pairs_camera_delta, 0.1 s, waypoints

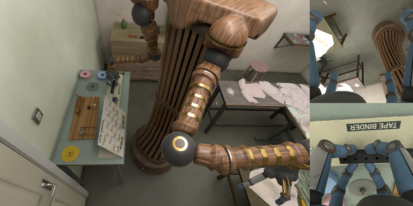R -418 -199 1705, -9 62 78, -71 51 -48, 34, tips 0 -27 177, 26 -2 177, -3 27 177, -28 3 177. L 461 322 742, -10 60 79, -90 28 -32, 195, tips 0 110 179, 110 0 179, 0 -110 179, -110 0 179. Base. Camera 1339, 10 -60 -79

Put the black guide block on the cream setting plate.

R: position x=-1 y=+6 z=+10 rotation rx=+0.2 ry=-0.3 rz=-0.2 grip=-16 thumb thumb_x=-2 thumb_y=+18 thumb_z=-10 index index_x=-22 index_y=+16 index_z=-13 middle middle_x=+16 middle_y=-25 middle_z=-15 ring ring_x=+23 ring_y=-17 ring_z=-13 | L: position x=+0 y=+0 z=+0 rotation rx=-0.1 ry=+0.4 rz=+0.3 | base forward=+0 left=+0 turn_left=+0.0
